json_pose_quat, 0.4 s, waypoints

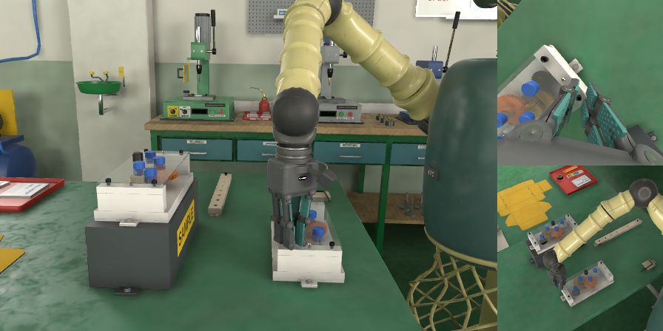R 614 276 943, 0 0 -100, 89 46 0, 16. Base. Camera 761 1029 1271, -9 -97 -25, -100 8 2
{"arm": {"position": [0.614, 0.276, 0.943], "rotation": [0.002, -0.518, -0.855, -0.001], "gripper": 0.016}, "base": [0.000, 0.000, 0.000]}

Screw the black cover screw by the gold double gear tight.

{"arm": {"position": [0.612, 0.275, 0.943], "rotation": [0.002, -0.421, -0.907, -0.001]}}
